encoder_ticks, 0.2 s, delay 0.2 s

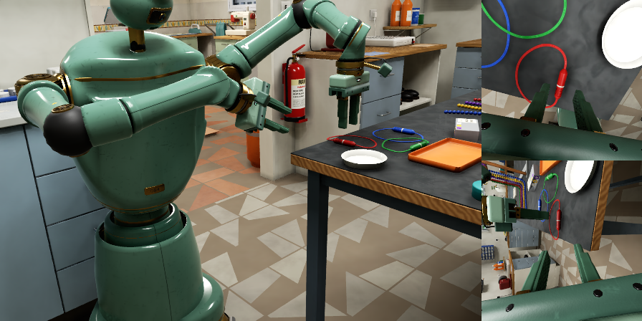R joints 106 3 -80 98 -113 46 -115, 468 236 943, 3 87 -48, 38 -46 -80, 38. L joints 2 125 14 106 147 -91 62, 495 416 915, 0 1 -100, 23 -97 -1, 37. Torso joints 137. Camera 1246 -339 1187, -82 47 -33, 51 86 -4
3254,2088,1132,3166,763,2566,736,38,2074,3467,2207,3250,3725,1014,2752,37,137

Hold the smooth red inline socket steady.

3223,2048,1125,3116,760,2525,712,38,2073,3467,2207,3249,3725,1015,2751,37,137
